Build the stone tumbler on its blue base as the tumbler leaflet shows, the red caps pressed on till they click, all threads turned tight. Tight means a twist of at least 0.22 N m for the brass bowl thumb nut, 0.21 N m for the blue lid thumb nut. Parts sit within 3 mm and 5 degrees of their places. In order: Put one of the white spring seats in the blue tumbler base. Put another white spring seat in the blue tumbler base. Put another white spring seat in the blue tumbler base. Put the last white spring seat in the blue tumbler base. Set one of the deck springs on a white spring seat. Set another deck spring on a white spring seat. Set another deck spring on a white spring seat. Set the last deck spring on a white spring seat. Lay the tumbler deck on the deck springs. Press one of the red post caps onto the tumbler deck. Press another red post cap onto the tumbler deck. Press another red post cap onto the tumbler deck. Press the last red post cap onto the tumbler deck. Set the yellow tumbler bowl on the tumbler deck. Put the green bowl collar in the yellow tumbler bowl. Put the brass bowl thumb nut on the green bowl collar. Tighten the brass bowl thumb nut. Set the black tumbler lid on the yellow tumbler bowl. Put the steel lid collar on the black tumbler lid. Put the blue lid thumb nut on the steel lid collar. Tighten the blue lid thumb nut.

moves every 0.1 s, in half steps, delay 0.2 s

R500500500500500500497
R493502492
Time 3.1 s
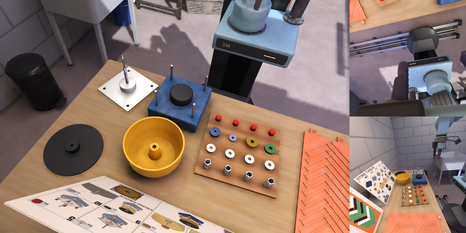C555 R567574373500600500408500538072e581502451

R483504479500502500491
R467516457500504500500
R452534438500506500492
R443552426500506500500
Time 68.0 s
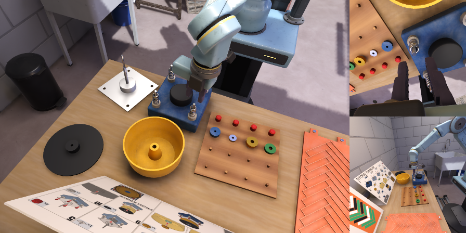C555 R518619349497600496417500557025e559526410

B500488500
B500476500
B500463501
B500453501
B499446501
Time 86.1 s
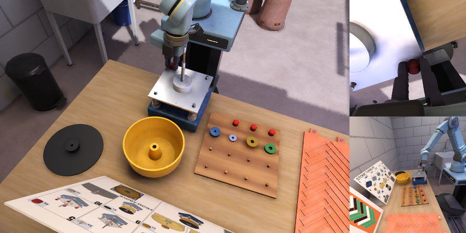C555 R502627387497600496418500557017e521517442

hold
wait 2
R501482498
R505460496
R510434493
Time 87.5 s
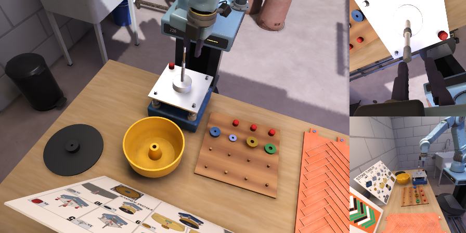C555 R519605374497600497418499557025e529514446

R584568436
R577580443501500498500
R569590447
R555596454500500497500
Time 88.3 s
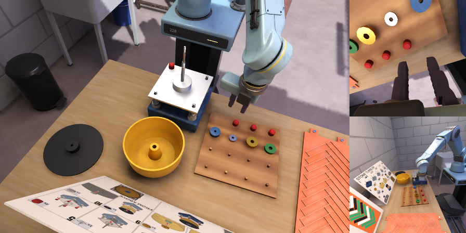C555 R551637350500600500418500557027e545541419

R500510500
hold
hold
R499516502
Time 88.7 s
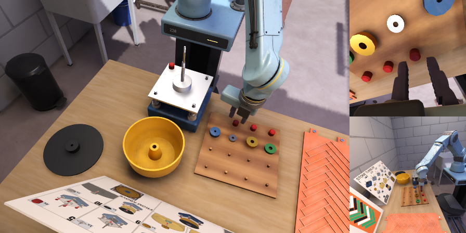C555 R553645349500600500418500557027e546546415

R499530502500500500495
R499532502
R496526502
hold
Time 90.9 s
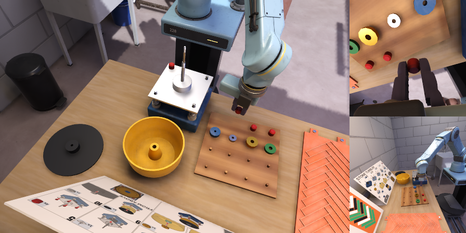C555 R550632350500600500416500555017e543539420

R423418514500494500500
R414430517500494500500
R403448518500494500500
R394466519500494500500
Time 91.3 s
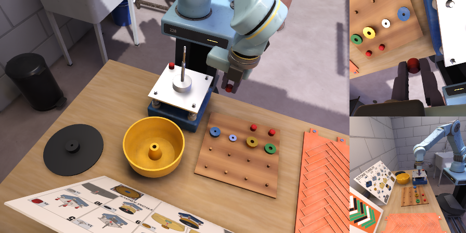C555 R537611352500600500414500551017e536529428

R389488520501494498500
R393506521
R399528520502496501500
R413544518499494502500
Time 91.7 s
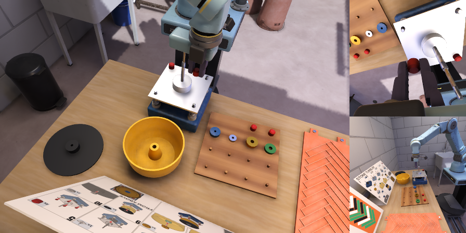C555 R514604356501600500412501547017e524524432

R430562512499494502500
R450572509500496500500
R472562506
R488546503500498500500
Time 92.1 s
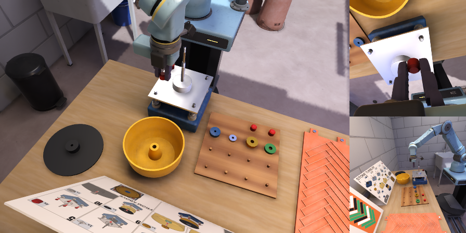C555 R495613360500600500410500543017e515526431

R497522500
R500508500
hold
R500500500
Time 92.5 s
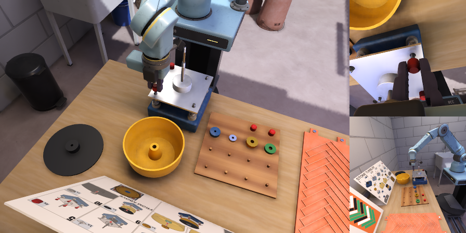C555 R491623360501600500409500542017e512530428

hold
R500504500
R500508500
R500510500
R500510500
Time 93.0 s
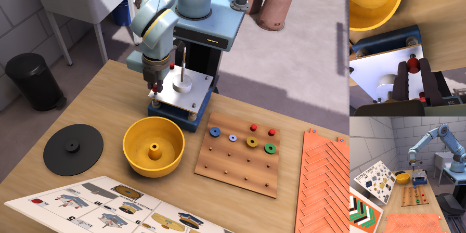C555 R491624360500600500409500542017e512530427

R500512500
R500512500
R500510500
R500510500
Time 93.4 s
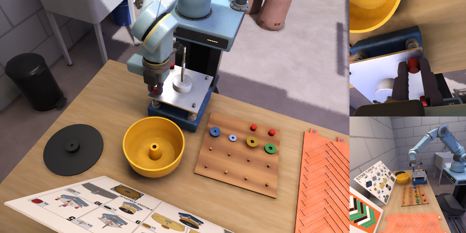C555 R491626360501600500409500542017e511531427

R500512500
R500518500
R500518500
hold
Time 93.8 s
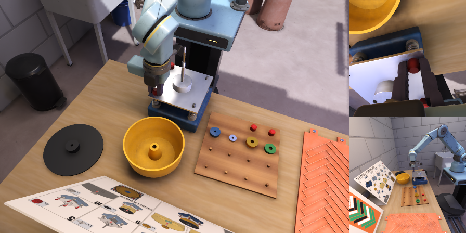C555 R491627360500600500409500542017e511532426

hold
hold
R500506500
R500498500
R500496500
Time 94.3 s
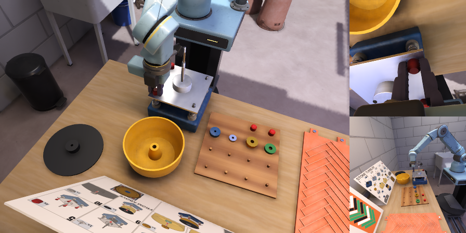C555 R491627360500600500409500542017e511532426

hold
hold
R500500500
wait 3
R500500500500500500510
R500500500500500500507
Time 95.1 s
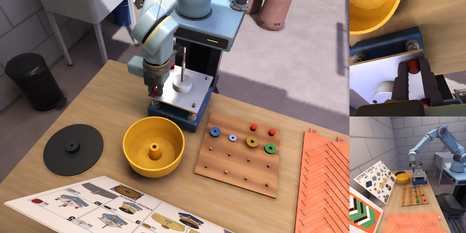C555 R491627360501600500409501542016e511532426

hold
hold
hold
hold
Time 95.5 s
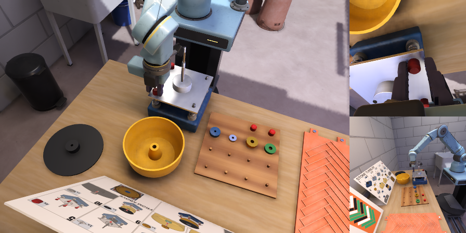C555 R491627360501600500409501542024e511532426

R501480498
R507458498
R518436496499502502500
R530428493502504501500
R553430488502504501500
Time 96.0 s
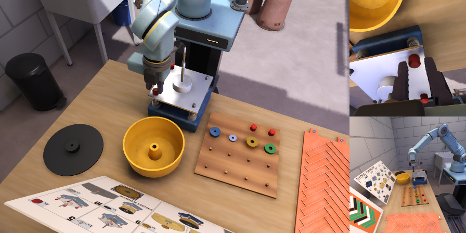C555 R492623360501600500409501542024e512530428

R573442483500504500500
R598458477500506500500
R610476476500506500503
R618496472500504500503
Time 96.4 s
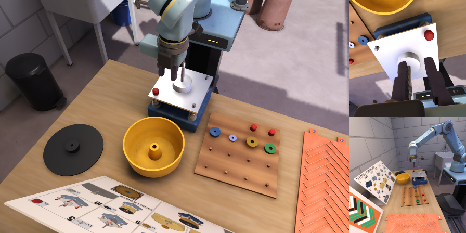C555 R503608358500600500411500545024e519525432

R618510475500506500500
R616526474500506500500
R616538474501506498500
R608554475501506498500
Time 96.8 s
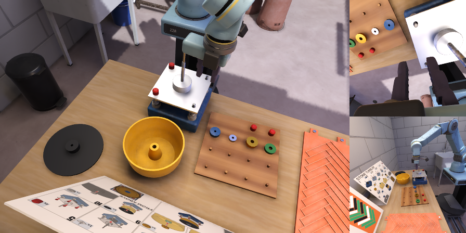C555 R528606353499600500413499549027e531527429

R601566477498506499500
R590578481
R575588485500504500500
R554596486500506500500
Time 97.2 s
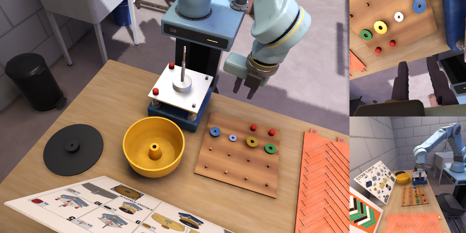C555 R552617347500600500415500553027e543536423

R537598491498506499500
R521578496498504499500
R508552499
R503526500
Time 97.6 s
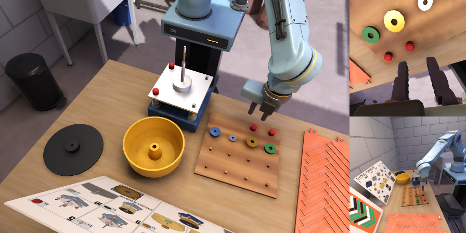C555 R565638345500600500417500556027e552548416

hold
hold
R498500499
hold
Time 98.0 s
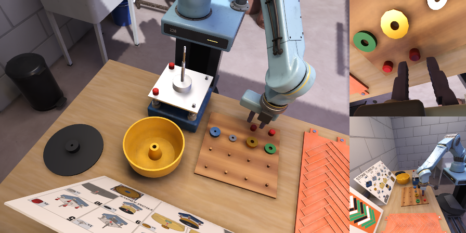C555 R566645345500600500417500556027e553552414

R500508500500502500500
R500522500
R499532502500500500495
R498530503
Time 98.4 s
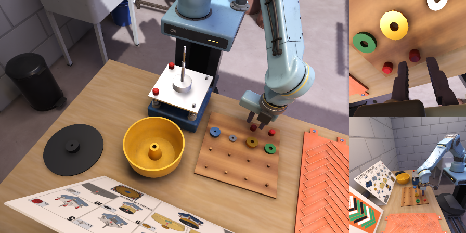C555 R566646345500600500418500557027e553552414

R498518503
R499508502
hold
hold
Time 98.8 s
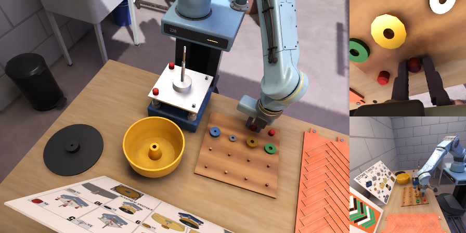C555 R566651345500600500418500557022e553555412

R500500500500500500478
hold
hold
hold
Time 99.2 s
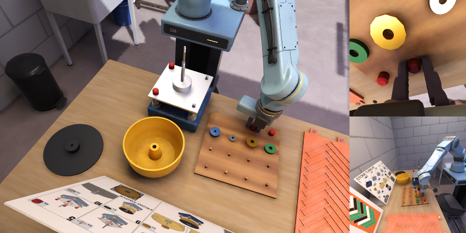C555 R566651345500600500418500557017e553555412

hold
hold
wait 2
R499482502
R496464502
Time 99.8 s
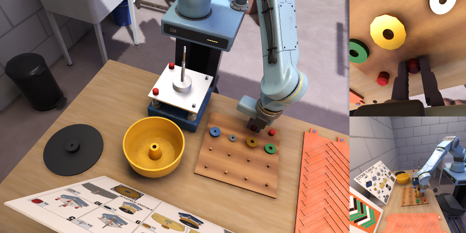C555 R566651345500600500418500557017e553555412

R488442509
R477432520
R458424535
R441428550
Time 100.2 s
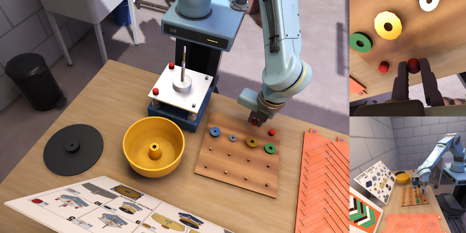C555 R564642346500600500418500557017e552550415

R430438557
R426446564
R420456567
R423466567
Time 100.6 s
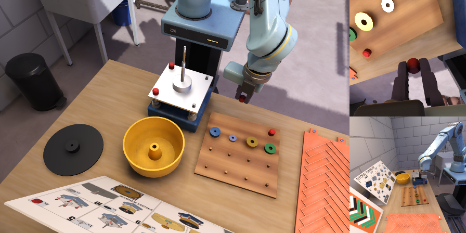C555 R551627357500600500418501557017e545534424

R430480562
R437492555
R455506539
R474514520
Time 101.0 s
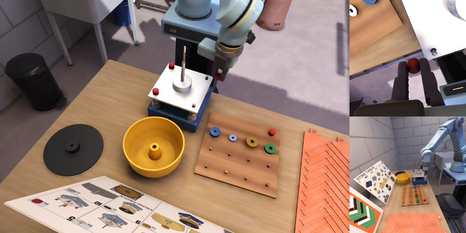C555 R534621371500600500418501557017e535522436

R490512507
hold
hold
hold
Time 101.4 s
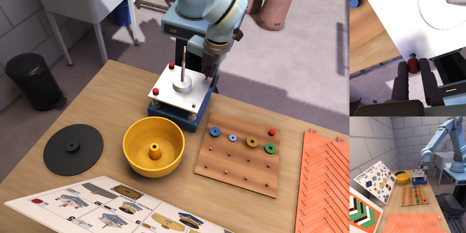C555 R529623375500600500418500557017e532519438

R500502500
R500504500
R500508500502500501500
R500510500
R500510500
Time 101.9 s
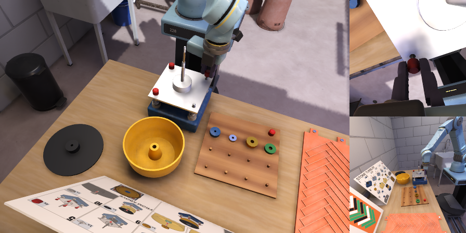C555 R529624375500600500418500557017e532520438

R500510500
R500512500
R500512500
R500512500
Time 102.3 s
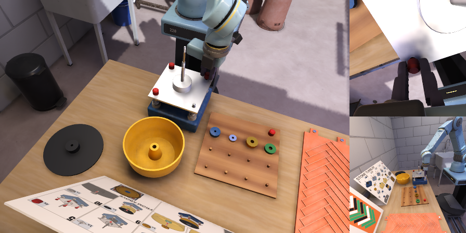C555 R529626375500600501418499557017e532521436

R500512500
R500516500
R500516500
R500516500500500500500
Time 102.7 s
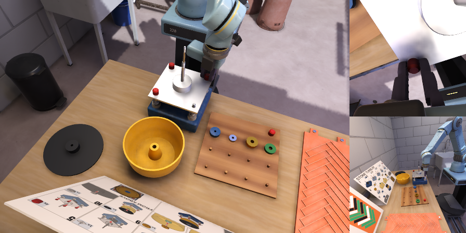C555 R529627375499600500418499557017e532521436

hold
hold
R500506500
R500498500
hold
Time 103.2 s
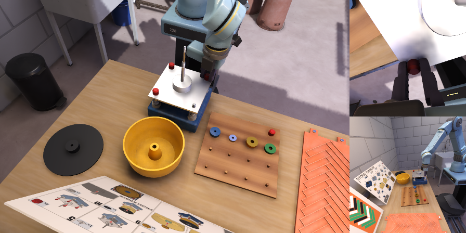C555 R529628375499600500418499557017e532522435

hold
R500498500500500500510
R500498500500500500507
hold
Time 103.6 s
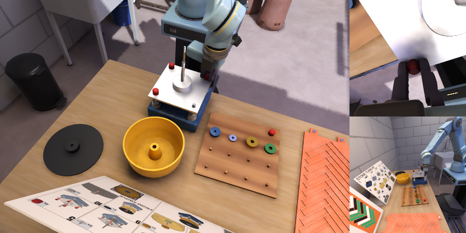C555 R529628375500600500418500557016e532521436

hold
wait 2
R501484498
R505468496
R516464489
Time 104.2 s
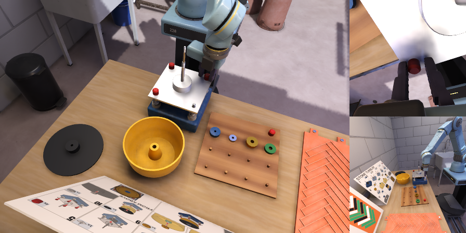C555 R529627375500600500418500557024e532521436

R531472479
R553486460
R574498446
R586512438
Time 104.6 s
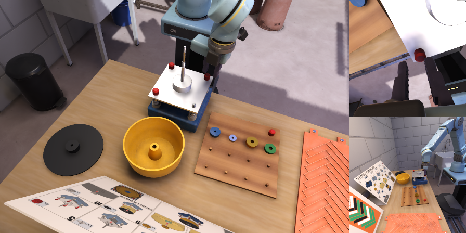C555 R533621372500600500418500557024e534520438

R590522436500500500503
R590530436
R589536437
R586542438
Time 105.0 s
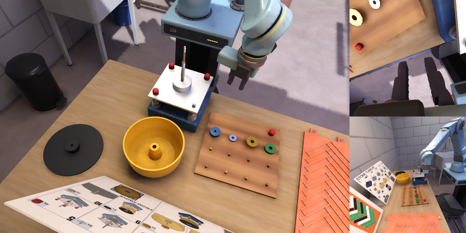C555 R551622360499600500418499557026e543529429

R584552441
R573562448
R559566457
R536558473
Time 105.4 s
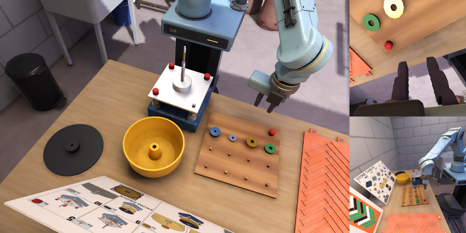C555 R570632347499600501418499557027e554545419

R518544486
R506522495
R501508498
hold
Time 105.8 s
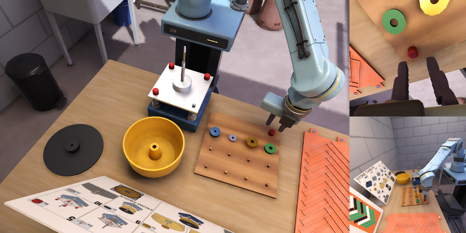C555 R579644340499600501418499557027e560559412

hold
R497516500
R499530502498500499495
R499534502
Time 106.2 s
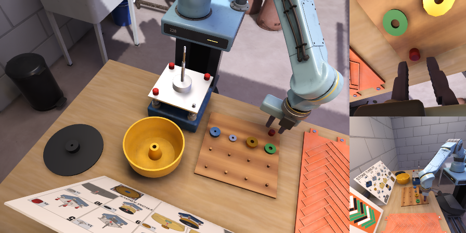C555 R579645340500600500418499557027e560560412

R496526502500500500500
R496516502
R499504502
hold
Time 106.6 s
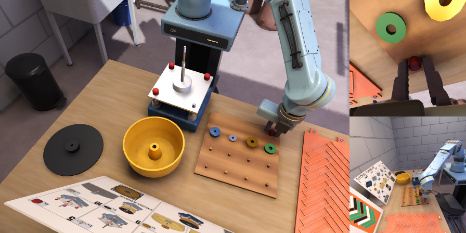C555 R579651341500600500418500557022e560562411

R500500500500500500478
hold
R500500500
hold
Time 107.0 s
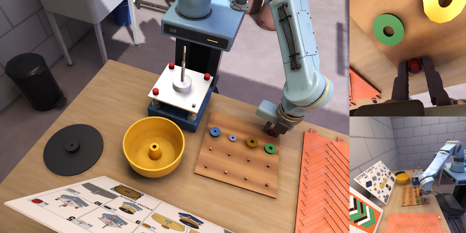C555 R579652341500600500418500557020e560562411

hold
hold
R500480500
R496458499
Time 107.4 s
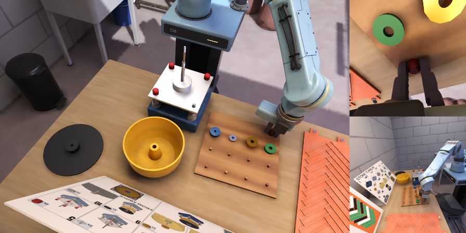C555 R579652341500600500418500557017e560563411

R480430503
R462416506
R443408509
R424408510
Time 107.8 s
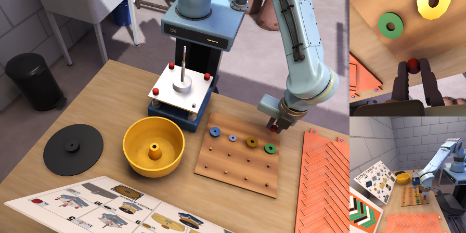C555 R577643341500600500418500557017e558557413

R413414511
R408420515
R402430515
R398440515
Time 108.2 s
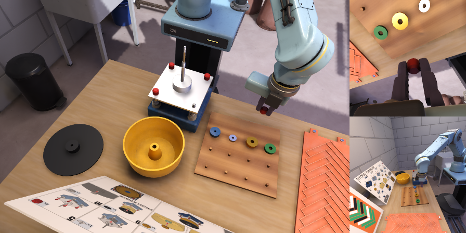C555 R561623343500600500418500557017e549543418

R393452514
R393468514
R403492514
R416518514
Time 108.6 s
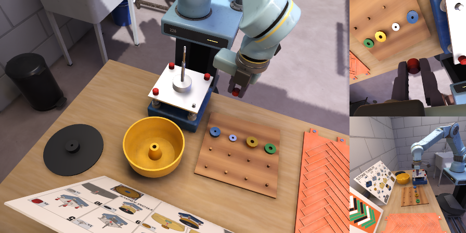C555 R539610346500600500418500557017e537533424

R437546510
R455564506
R476564502
R492548501
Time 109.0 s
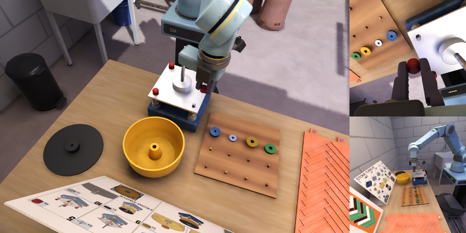C555 R521613348500600500418500557017e528532424

R499526502
hold
R500500500
hold
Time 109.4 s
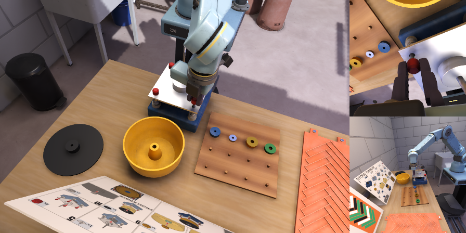C555 R517623349500600500418500557017e526535421

hold
R500504500
R500506500500500503500
R500510500
R502510501500500500500
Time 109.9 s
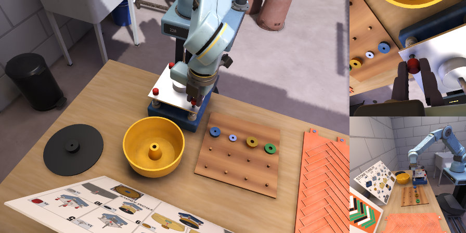C555 R517624349500600500418500557017e526535421

R500512500
R500512500
R500512500
R500512500
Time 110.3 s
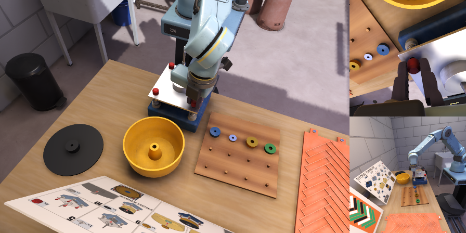C555 R518626349499600500418499557017e527536420

R500512500
R500516500
R500516500
hold
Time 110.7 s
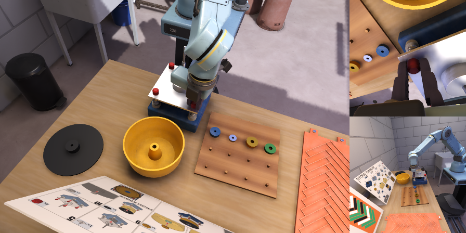C555 R518627349499600500418499557017e527537420

hold
R500512500
R500506500
R499502502
R499498502
hold
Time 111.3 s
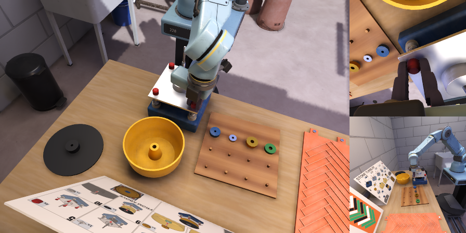C555 R518627349499600500418499557017e527537420

hold
R500496500502500501510
R500496500502500501507
R499498502
hold
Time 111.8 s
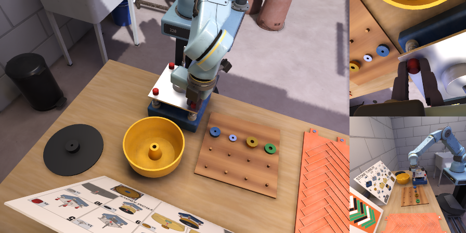C555 R518627349499600500418499557018e527537420

R499500502500500500500
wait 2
R500486500
R500470497
R484464495498502499500
